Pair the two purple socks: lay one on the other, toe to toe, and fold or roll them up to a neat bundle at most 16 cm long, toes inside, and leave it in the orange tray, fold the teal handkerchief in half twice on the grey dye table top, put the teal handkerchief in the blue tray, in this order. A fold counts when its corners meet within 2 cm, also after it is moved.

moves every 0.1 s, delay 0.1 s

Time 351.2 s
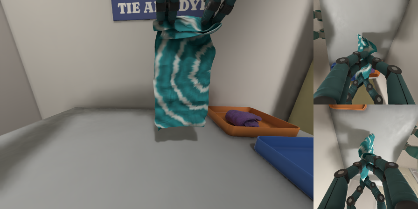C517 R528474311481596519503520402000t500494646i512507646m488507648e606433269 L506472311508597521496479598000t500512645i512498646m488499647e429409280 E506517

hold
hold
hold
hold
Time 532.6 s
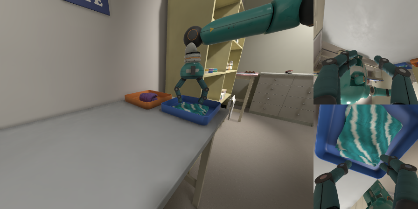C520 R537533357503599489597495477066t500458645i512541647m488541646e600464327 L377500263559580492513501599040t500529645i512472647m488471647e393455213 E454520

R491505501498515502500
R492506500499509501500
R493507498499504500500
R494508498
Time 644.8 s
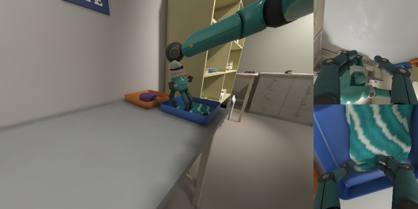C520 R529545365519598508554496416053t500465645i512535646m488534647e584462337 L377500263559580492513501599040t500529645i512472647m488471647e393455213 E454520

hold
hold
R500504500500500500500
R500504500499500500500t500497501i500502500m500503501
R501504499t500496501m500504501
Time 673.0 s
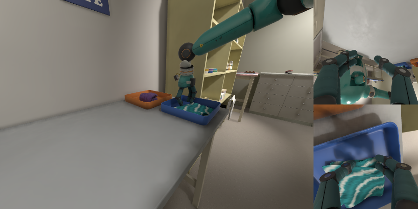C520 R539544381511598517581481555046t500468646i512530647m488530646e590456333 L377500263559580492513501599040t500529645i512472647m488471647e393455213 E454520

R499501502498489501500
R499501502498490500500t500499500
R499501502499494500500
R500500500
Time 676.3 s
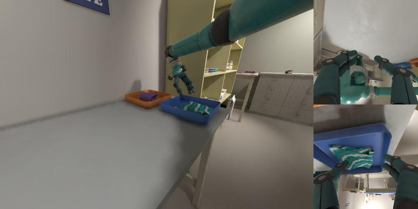C520 R540532387534585460575502567075t500454646i512546647m488546646e554472345 L376499263559580492513501599040t500529645i512472647m488471647e393455213 E454520

R496502495505500504500i500488500m500488500
R495502494506500505500t500509500i500488500m500488500
R494502494506500505500t500511500i500488500m500488500
R495501495506500505500t500512500i500488500m500490500
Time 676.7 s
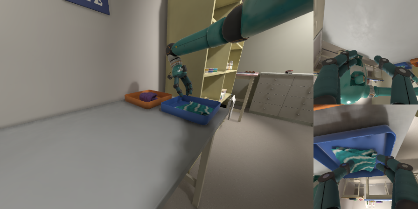C520 R538533385528590467574501567048t500466646i512532647m488531647e563470344 L377499263559580492513501599040t500529645i512472647m488471647e392455213 E454520

R496502495507500505500t500503499i500497499m500497500
R497503496508500506500t500508497i500493498m500493498
R498503497508500506500t500503499i500498499m500498499
R498503499508500506500t500509498i500493499m500495499
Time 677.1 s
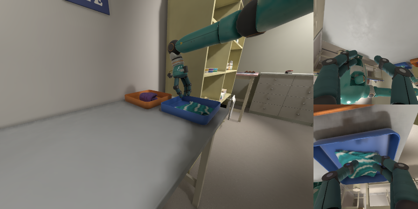C520 R536534383521595478574499567030t500476644i512523646m488522646e572467342 L377499263559580492513501599040t500529645i512472647m488471647e393455213 E454520

R498503499508500506500t500512497i500491498m500492498
R499504499509500506500t500499501i500500501m500501501
R499504499509499506500t500494503i500504502
R499504498509499506500i500505502
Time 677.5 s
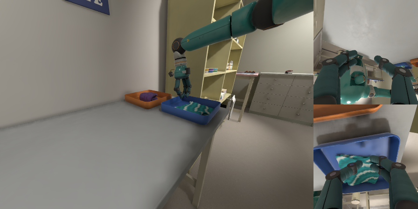C520 R536536383513599490574497567020t500482644i512518645m488519645e580463339 L377499263559580492513501599040t500529645i512472647m488471647e393455213 E454520

R499504499509500506500
R499504499508500506500t500499500
R499504499508500506500
R499504499508500505500
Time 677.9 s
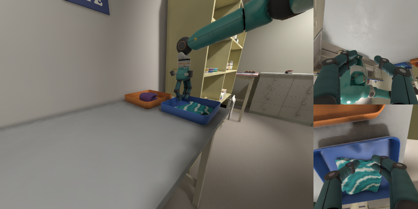C520 R535538383504600503574495567028t500477646i512522647m488522646e586458335 L376499263559580492513501599040t500529645i512472647m488471647e393455213 E454520

R500505498506500504500
R501507498504501503500
R502508498
R502507498
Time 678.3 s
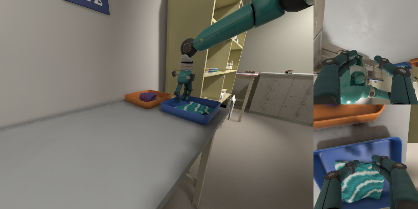C520 R535540382499599511575493566028t500477645i512522647m488522646e590455332 L377499263559580492513501599040t500529645i512472647m488471647e393455213 E454520

R503506497
R504506497
R503505498500500501500
R502503498
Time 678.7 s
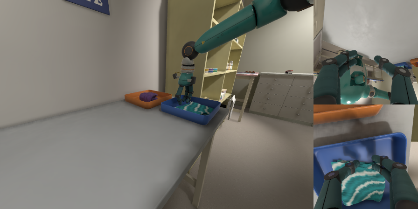C520 R536543381498599511575494566028t500477645i512522647m488522646e591454332 L377499263559580492513501599040t500529645i512472647m488471647e393455213 E454520

R502502498
hold
hold
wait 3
R500501500500499500500
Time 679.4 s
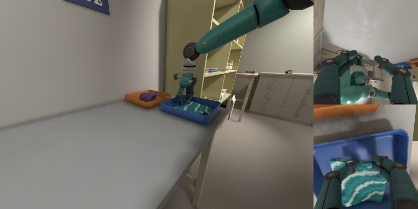C520 R537544380498599511575494566028t500477645i512522647m488522646e591454332 L376499263559580492513501599040t500529645i512472647m488471647e392455213 E454520

R500502500
R501502499500497500500
R501502499500496500500
R500502499499497500500
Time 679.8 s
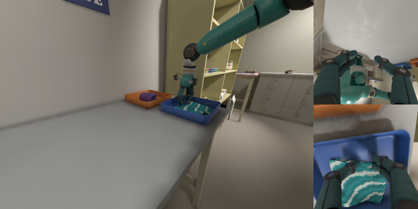C520 R537544380497599511573494568028t500477645i512522647m488522646e591454331 L376499263559580492513501599040t500529645i512472647m488471647e392455213 E454520

R500503499
R500503500500500501500
R500504500500500501500
Rt500499500m500500501
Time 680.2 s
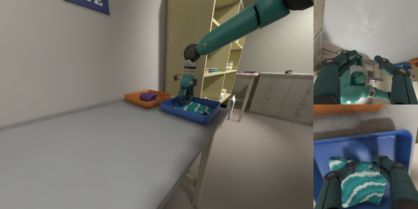C520 R537545380497599511572495570028t500477645i512522647m488522646e591454332 L377499263559580492513501599040t500529645i512472647m488471647e393455213 E454520

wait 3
Rm500501501
hold
Rt500499501
hold
hold
R500504500500500499500
R499505500t500496501i500503500m500504502
R498505499500503499500t500495500m500505501
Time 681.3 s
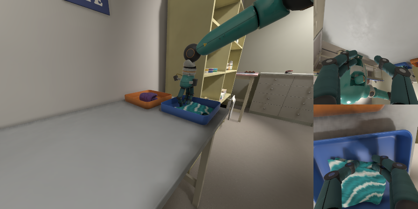C520 R537545380497599511572494570028t500477646i512522647m488522646e591454332 L377499263559580492513501599040t500529645i512472647m488471647e392455213 E454520

R498505499500506500500t500494500i500504500m500506501
R497505499500506501500t500491501i500504500m500509501
R497505499500505501500t500491501
R498505499499503501500t500492501m500508501
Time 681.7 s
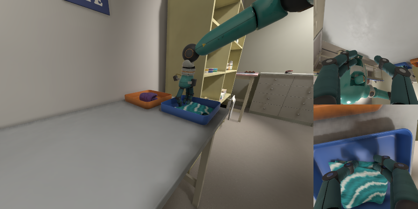C520 R536545380498599512576494565035t500474645i512526647m488525647e591455332 L376499263559580492513501599040t500529645i512472647m488471647e393455213 E454520

Rt500492501
Rt500492501m500507501
Rm500508501
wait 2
Rm500507502
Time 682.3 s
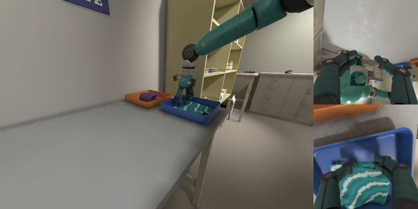C520 R536545380498599511578495563040t500471645i512528647m488529646e591455332 L376499263559580492513501599040t500529645i512472647m488471647e392455213 E454520

Rt500493502
R500504499501500500500
R500505499503500501500
R500505498505500501500
R500505498504500501500
Rt500493501m500504501
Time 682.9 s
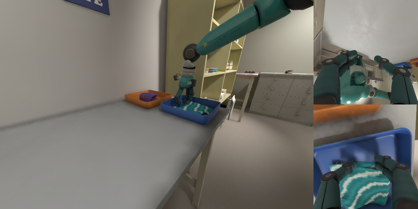C520 R536545380497599516578493563041t500471645i512528647m488530647e592454331 L377499263559580492513501599040t500529645i512472647m488471647e392455213 E454520

Rm500502501
hold
Rm500501501
hold
Rm500501500
Rt500494502m500501500
Rm500501500
R500505499500500499500m500499500
Rt500491501i500503500m500502500
R499506499501501499500t500491501
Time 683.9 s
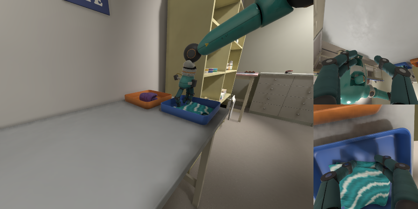C520 R536545380496598517578492563042t500470646i512528647m488530647e592453331 L377499263559580492513501599040t500529645i512472647m488471647e392455213 E454520

R498506498t500489501i500504500m500505500
R497506497499501500500t500488501i500504500m500505500
R497506497
Rt500490501m500503500
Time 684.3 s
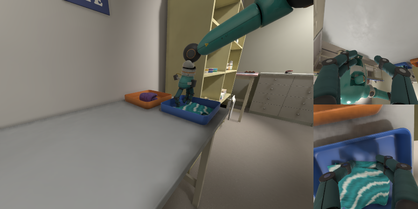C520 R535545379496598517578492562049t500467645i512532647m488533647e592453331 L376499263559580492513501599040t500529645i512472647m488471647e392455213 E454520

hold
Rm500502500
Rt500495500i500499499m500500499
Rt500503500i500496499m500496499
Rt500508499i500493499m500493499
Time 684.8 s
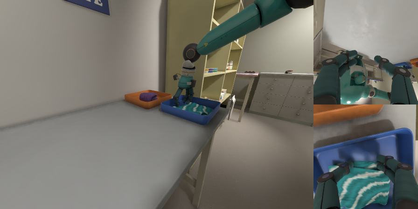C520 R534545379496598517579493561052t500464645i512532646m488534646e592453331 L377499263559580492513501599040t500529645i512472647m488471647e392455213 E454520

Rt500511498i500492499m500491499
Rt500509499
Rm500496500
Rt500501501
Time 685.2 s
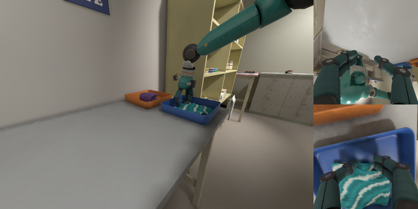C520 R534545379496598517578493562035t500474644i512525645m488527645e592454331 L377499263559580492513501599040t500529645i512472647m488471647e393455213 E454520

Ri500499501
Rt500499501m500499501
Rt500497501i500502501m500501501
R501504500500500500500t500495501i500505500m500503501
Rt500489502i500511501m500509501
Rt500489501i500510500m500510501
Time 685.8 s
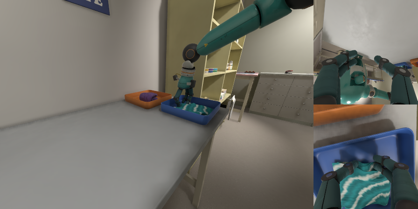C520 R534545379496598517578492562035t500474644i512526646m488526646e592454331 L376499263559580492513501599040t500529645i512472647m488471647e393455213 E454520

Rt500488501m500510501
Rt500490501m500507500
R501505499t500491501i500501500m500505500
Rt500490501i500502500m500506500
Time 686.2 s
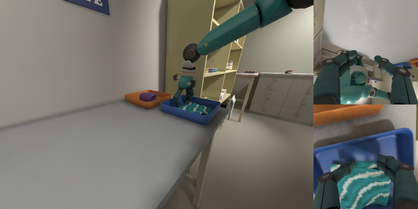C520 R534545379496598517578493562053t500466645i512535646m488536646e592453331 L376499263559580492513501599040t500529645i512472647m488471647e392455213 E454520

R500505498t500489501
R499505498t500487501i500504500m500506500
R498505498m500505500
R497505498t500488501i500504500m500506500
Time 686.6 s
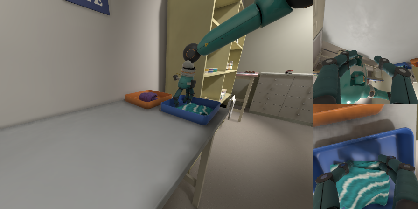C520 R534545379495598517579493562061t500461645i512537646m488540646e592453331 L377499263559580492513501599040t500529645i512472647m488471647e392455213 E454520

R497506497t500490501i500503500
Rt500490500i500504500m500502500
R499505498m500499500
R499503498t500495500i500498500
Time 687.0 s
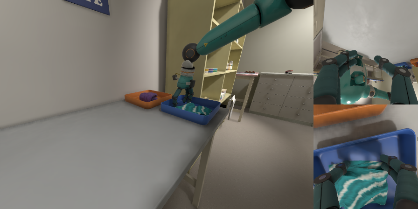C520 R533545379495598517579493562073t500453645i512541646m488545646e592454331 L377499263559580492513501599040t500529645i512472647m488471647e392455213 E454520

R500499499t500507500i500493500m500495500
R500495499t500511500i500491499m500493500
R499489500t500508500i500496500m500496500
R498486502t500499500i500505500m500502500
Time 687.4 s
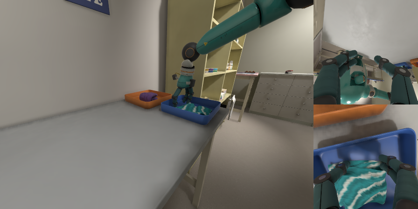C520 R533544378496599517578493562065t500456645i512537646m488541646e592453331 L376499263559580492513501599040t500529645i512472647m488471647e392455213 E454520

R497485504t500495500i500510500m500506500
R496485506t500495500i500509500m500506500
R495488507
R494491507
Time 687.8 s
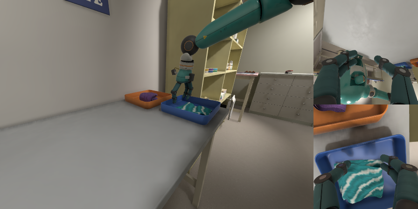C520 R532538379496598517578492562072t500455645i512543646m488544647e592452331 L376499263559581492513501599040t500529645i512472647m488471647e392455213 E454520

R496495504
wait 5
R500501500
hold
hold
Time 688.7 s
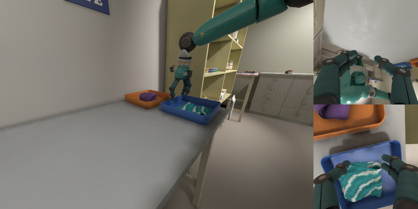C520 R530535381496598517578492562074t500454645i512545646m488545646e591453331 L377499263559580492513501599040t500529645i512472647m488471647e393455213 E454520

hold
R499499499498501499500t500495500i500505500m500505500
R498498498495501499500
R496496497492501498500
R495495495490502496500
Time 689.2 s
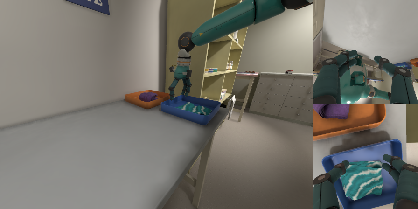C520 R530535381497599514579494561081t500451645i512548646m488548647e590454332 L376499263559580492513501599040t500529645i512472647m488471647e392455213 E454520

R492495493488502495500
R490495491488501495500
R488496489490500495500
R486497487492498495500
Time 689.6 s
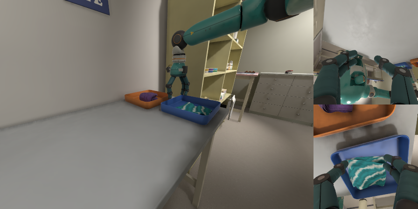C520 R527532377504600497580499560084t500449645i512550646m488550646e584459336 L376499263559580492513501599040t500529645i512472647m488471647e392455213 E454520

R484498485493497495500e482507508
R484499485494497495500
R488500489495497497500
R493502493497498498500
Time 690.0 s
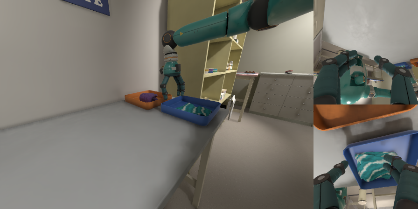C520 R521531371511599487578499563084t500449645i512550646m488550646e577463339 L377499263559581492513501599040t500529645i512472647m488471647e394455213 E454520

R497499497499499499500
hold
hold
hold
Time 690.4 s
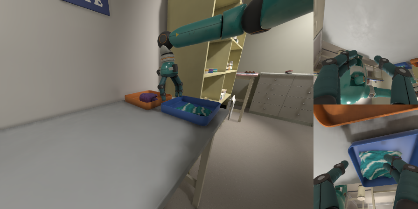C520 R519532369514598484577500564084t500449645i512550646m488550646e575465340 L377500263559580491513501599040t500529645i512472647m488471647e393455213 E454520

R500501498501499501500t500493500i500507500m500507500
R501501495503498503500t500492500i500508500m500508500
R503500490507496506500t500493500
R505500486509494508500
